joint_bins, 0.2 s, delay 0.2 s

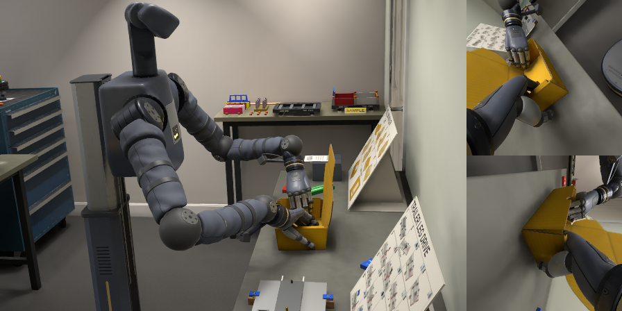R joints 34 49 -68 112 30 -29 -35, 503 -104 22, 70 0 -71, 0 100 1, 5, tips 15 37 124, 21 57 124, 4 56 126, -13 56 122, -27 56 109. L joints 27 33 -38 102 68 -74 -55, 471 109 27, 14 0 -99, 1 100 0, 28, tips 15 -26 124, 21 -69 126, 4 -69 126, -13 -69 122, -27 -70 109. Torso joints 713. Base. Camera 447 -1646 736, -9 96 -28, 100 8 -6

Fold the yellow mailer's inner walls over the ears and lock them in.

128 128 128 128 128 128 128 0 128 128 128 128 128 128 128 128 128 128 128 128 128 128 128 116 133 129 139 109 151 121 71 128 128 128 128 128 128 128 128 128 128 128 128 128 128 128 128 128 128 128
